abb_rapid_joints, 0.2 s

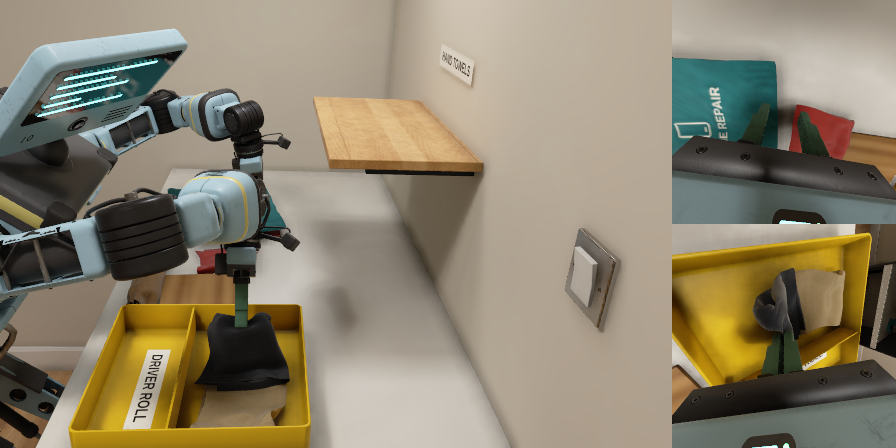R joints 148 24 -109 103 101 -106 -108, 493 -182 90, 0 -49 -87, 1 -87 49, 3. L joints 144 60 -95 110 95 -91 50, 518 311 111, 17 1 -99, 0 -100 -1, 40. Torso joints 278. Base. Camera 529 -1074 661, 12 91 -40, 99 -11 5
T_ROB_R: MoveAbsJ [148.3,23.8,-108.7,102.7,100.8,-105.6,-107.5], vmax, fine, tool0;
T_ROB_R: g_MoveTo 3.3;
T_ROB_L: MoveAbsJ [143.8,60.0,-95.3,110.5,94.8,-91.4,50.1], vmax, fine, tool0;
T_ROB_L: g_MoveTo 40.3;
Set_torso [277.5];
Set_base [0.0,0.0,0.0];

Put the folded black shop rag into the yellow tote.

T_ROB_R: MoveAbsJ [148.0,23.5,-108.8,102.6,100.7,-105.4,-107.2], vmax, fine, tool0;
T_ROB_R: g_MoveTo 4.7;
Set_base [0.0,0.2,0.0];
